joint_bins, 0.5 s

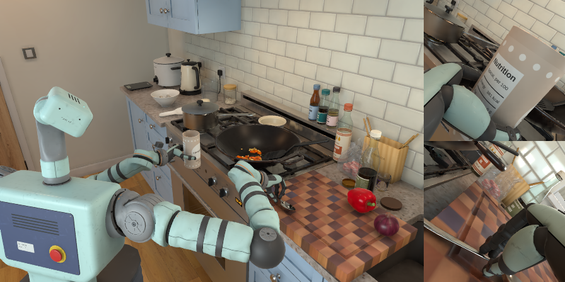R joints -10 83 21 123 60 -96 106, 433 -540 57, 22 -26 -94, 64 -69 34, 5, tips 0 21 105, 17 37 104, 3 41 104. L joints 63 5 -44 97 17 -63 141, 524 -208 132, 20 -96 -21, -98 -20 0, 53, tips 13 -7 104, 18 -71 105, 3 -73 105. Torso joints 204. Camera -518 -594 721, 86 26 -44, 27 -96 -3

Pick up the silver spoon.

127 127 130 128 127 130 126 1 128 128 128 128 128 128 128 128 128 128 128 128 129 128 127 128 119 128 128 128 128 128 128 128 128 128 128
